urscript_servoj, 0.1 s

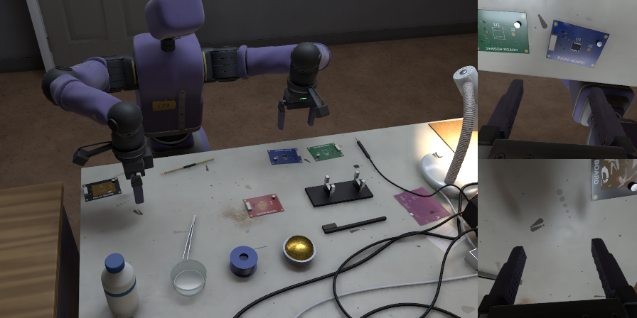R joints 134 28 -107 71 114 -94 125, 482 -126 56, 0 0 -100, -99 -11 0, 68. L joints 133 66 -86 99 106 -116 37, 376 275 91, 0 0 -100, 0 -100 0, 68. Torso joints 88. Camera 1189 -106 723, -73 21 -65, 25 97 4
servoj([2.3440, 0.4858, -1.8736, 1.2470, 1.9821, -1.6375, 2.1761]) # right
rq_move(0) # right
servoj([2.3269, 1.1587, -1.4992, 1.7283, 1.8482, -2.0180, 0.6397]) # left
rq_move(0) # left
set_torso([0.088])

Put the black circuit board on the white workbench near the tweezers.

servoj([2.3910, 0.6435, -1.8693, 1.4751, 1.9728, -1.6309, 2.2406]) # right
